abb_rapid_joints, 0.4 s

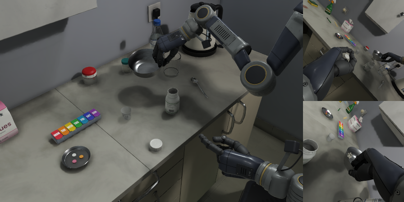R joints -11 47 77 97 -1 -82 -81, 508 -451 893, 23 -21 -95, 97 9 22, 0, tips 16 39 124, 21 54 126, 4 51 124, -12 49 121, -27 50 109. L joints -14 2 12 92 74 -61 3, 452 -23 898, -15 -96 -24, -99 16 0, 0, tips 33 -78 95, 29 -110 121, 5 -40 64, -10 -38 58, -22 -37 55. Torso joints 572. Camera 765 431 1475, -18 -74 -64, -97 25 -2
T_ROB_R: MoveAbsJ [-11.0,47.2,77.2,96.7,-1.1,-81.5,-81.0], vmax, fine, tool0;
T_ROB_R: g_MoveTo 0.0;
T_ROB_R: Set_thumb [15.6,39.2,124.5];
T_ROB_R: Set_index [20.8,54.4,125.5];
T_ROB_R: Set_middle [3.8,50.6,123.6];
T_ROB_R: Set_ring [-11.8,48.6,121.0];
T_ROB_R: Set_little [-27.5,50.1,108.7];
T_ROB_L: MoveAbsJ [-14.1,2.4,11.8,91.9,74.4,-60.6,2.6], vmax, fine, tool0;
T_ROB_L: g_MoveTo 0.0;
T_ROB_L: Set_thumb [32.7,-78.4,94.5];
T_ROB_L: Set_index [28.8,-109.7,121.3];
T_ROB_L: Set_middle [5.1,-40.2,63.6];
T_ROB_L: Set_ring [-9.9,-37.8,58.4];
T_ROB_L: Set_little [-22.1,-37.3,54.7];
Set_torso [571.8];

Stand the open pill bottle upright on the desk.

T_ROB_R: MoveAbsJ [-13.0,46.2,83.5,93.3,4.4,-71.7,-77.2], vmax, fine, tool0;
T_ROB_R: Set_thumb [12.5,59.2,116.4];
T_ROB_R: Set_index [19.5,41.7,119.9];
T_ROB_R: Set_middle [4.4,48.9,122.5];
T_ROB_R: Set_ring [-12.9,48.7,121.0];
T_ROB_R: Set_little [-27.0,48.0,107.8];
T_ROB_L: Set_thumb [32.6,-78.6,94.7];
T_ROB_L: Set_index [29.1,-109.9,121.3];
T_ROB_L: Set_middle [5.2,-40.3,63.6];
T_ROB_L: Set_ring [-9.9,-37.8,58.2];
T_ROB_L: Set_little [-21.7,-37.4,55.3];
